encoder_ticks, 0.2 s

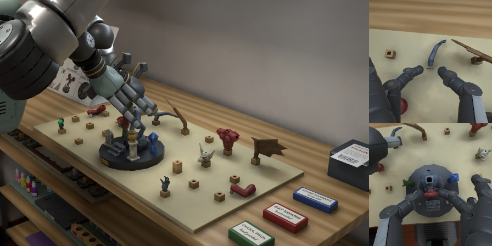R joints 126 -1 -116 130 -68 -13 -51, 446 -5 154, 54 -1 -84, -2 -100 0, 23, tips 0 -21 144, 23 78 145, 0 20 146, -23 77 146. L joints 105 25 -126 109 -50 -36 -101, 627 125 69, 65 0 -76, 0 -100 1, 25, tips 0 22 145, 23 -101 131, 0 -20 147, -23 -103 129. Torso joints 712. Base. Camera -264 -1044 638, 61 69 -39, 75 -66 0
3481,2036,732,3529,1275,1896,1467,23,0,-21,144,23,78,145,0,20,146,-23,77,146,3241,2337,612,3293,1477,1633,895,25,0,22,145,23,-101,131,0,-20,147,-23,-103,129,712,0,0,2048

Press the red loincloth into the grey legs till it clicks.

3480,2037,730,3530,1275,1894,1466,24,0,-22,145,23,78,145,0,21,146,-23,77,146,3241,2337,612,3292,1477,1634,894,26,0,23,145,23,-103,129,0,-21,147,-23,-103,129,712,0,0,2048
